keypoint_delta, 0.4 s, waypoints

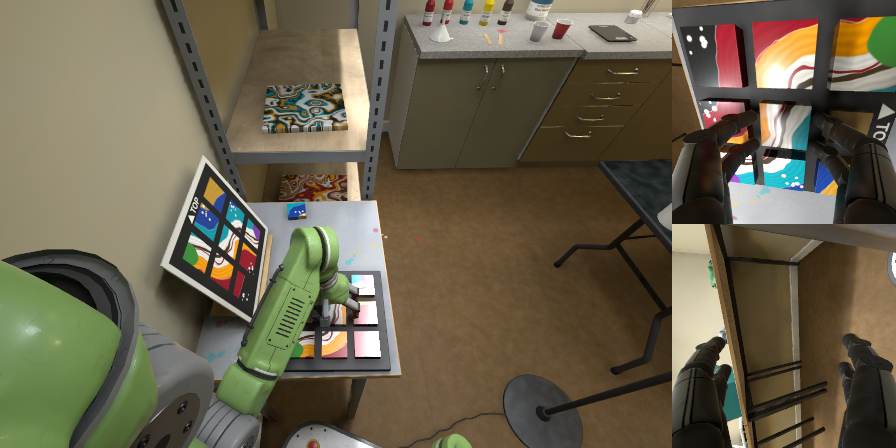R 230 911 -209, -7 36 -93, 2 93 36, 126, tips 18 -74 147, 18 74 147, -18 74 147, -18 -74 147. L -5 693 302, 14 99 0, -99 14 2, 61, tips 18 39 147, 18 -38 147, -18 -37 147, -18 37 147. Base. Head 20 51. Camera 1579, 0 78 63, 100 0 0

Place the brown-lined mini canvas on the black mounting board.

R500500500 L498483504496500500505499500t500499500i500499500m500498499r500503500 B500500500 E499500
